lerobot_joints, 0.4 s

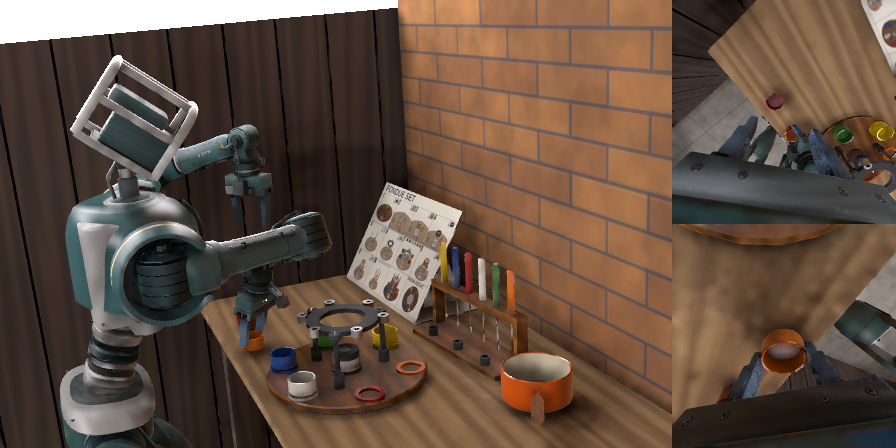R joints 91 -17 -113 84 -77 55 -35, 276 194 34, -17 19 -97, -75 -66 1, 56. L joints 113 77 -89 121 -73 107 -93, 342 335 276, 0 1 -100, 65 -76 -1, 71. Torso joints 380. Base. Camera -104 -1618 803, 31 91 -27, 94 -34 -8
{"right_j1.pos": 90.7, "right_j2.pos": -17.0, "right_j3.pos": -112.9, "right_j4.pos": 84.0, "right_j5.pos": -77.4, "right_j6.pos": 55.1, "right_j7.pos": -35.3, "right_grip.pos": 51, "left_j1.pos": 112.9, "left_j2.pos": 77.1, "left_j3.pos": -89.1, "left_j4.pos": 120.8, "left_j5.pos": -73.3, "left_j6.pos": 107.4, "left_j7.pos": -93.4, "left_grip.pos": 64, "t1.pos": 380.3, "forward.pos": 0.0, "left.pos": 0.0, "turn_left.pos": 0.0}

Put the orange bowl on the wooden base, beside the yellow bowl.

{"right_j1.pos": 93.2, "right_j2.pos": -15.7, "right_j3.pos": -110.5, "right_j4.pos": 86.0, "right_j5.pos": -76.0, "right_j6.pos": 56.9, "right_j7.pos": -35.0, "right_grip.pos": 42, "left_j1.pos": 112.9, "left_j2.pos": 77.0, "left_j3.pos": -89.1, "left_j4.pos": 120.8, "left_j5.pos": -73.3, "left_j6.pos": 107.4, "left_j7.pos": -93.4, "left_grip.pos": 64, "t1.pos": 380.3, "forward.pos": 0.0, "left.pos": 0.0, "turn_left.pos": 0.0}
